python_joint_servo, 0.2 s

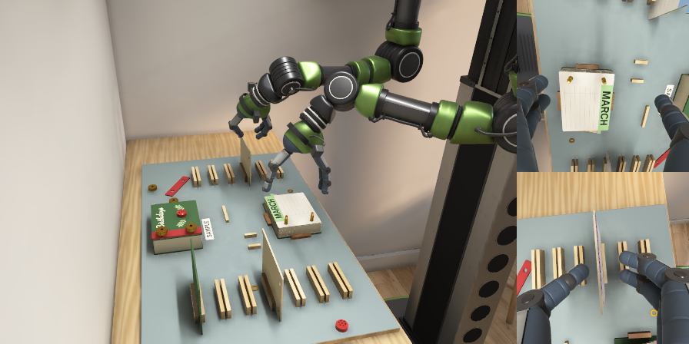R joints -10 -7 102 145 60 8, 482 -273 979, 0 -50 -87, -100 0 0, 33, tips 0 -24 144, 12 26 146, -12 26 146. L joints -37 -9 106 148 62 41, 438 41 976, 11 7 -99, 99 -2 11, 120, tips 0 69 146, 12 -68 147, -12 -68 147. Torso joints 817. Base. Camera 726 867 1484, -21 -85 -48, -97 23 1
right.servo_j([-0.179, -0.125, 1.781, 2.535, 1.041, 0.137])
right.gripper.move(0.033)
right.move_thumb(0.000, -0.024, 0.144)
right.move_index(0.012, 0.026, 0.146)
right.move_middle(-0.012, 0.026, 0.146)
left.servo_j([-0.641, -0.152, 1.854, 2.583, 1.090, 0.708])
left.gripper.move(0.120)
left.move_thumb(0.000, 0.069, 0.146)
left.move_index(0.012, -0.068, 0.147)
left.move_middle(-0.012, -0.068, 0.147)
torso.move(0.817)
base.move(0.000, 0.000, 0.000)

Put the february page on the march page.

right.servo_j([-0.113, -0.114, 1.744, 2.502, 0.986, 0.080])
right.gripper.move(0.038)
right.move_thumb(0.000, -0.028, 0.145)
right.move_index(0.012, 0.027, 0.147)
right.move_middle(-0.012, 0.027, 0.147)
left.servo_j([-0.712, -0.193, 1.859, 2.533, 1.043, 0.844])
left.move_index(0.012, -0.067, 0.147)
